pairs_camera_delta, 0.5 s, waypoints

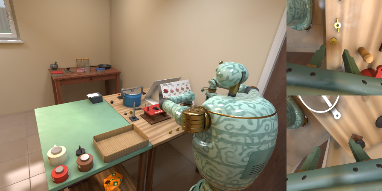R 602 80 1490, -7 92 38, -15 -39 91, 72. L 344 200 1352, -7 92 38, -41 -38 83, 45. Base. Camera 782, 6 -92 -39

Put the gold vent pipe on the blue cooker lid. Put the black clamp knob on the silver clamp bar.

R: position x=+55 y=+26 z=+118 rotation rx=-0.5 ry=+13.2 rz=+5.5 | L: position x=+0 y=+13 z=+6 rotation rx=+0.3 ry=+0.0 rz=+0.0 | base forward=+0 left=+0 turn_left=+0.0
